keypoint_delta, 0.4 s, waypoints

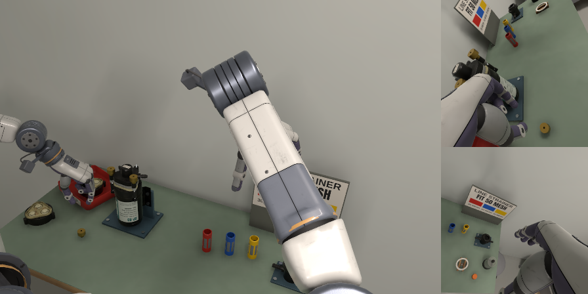R 91 401 591, 0 100 0, 67 0 74, 96, tips 15 -12 123, 21 106 124, 4 106 125, -13 107 122, -28 104 102. L -350 741 899, -1 100 0, -100 -1 -4, 15, tips 15 -26 124, 15 -68 126, 7 -44 74, -10 -40 66, -22 -39 59. Camera 875, 3 52 86, 100 -6 0

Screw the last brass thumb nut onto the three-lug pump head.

R500500501 L490553499507500481496500516t501499500i500501499m500500500r500500500l500500499
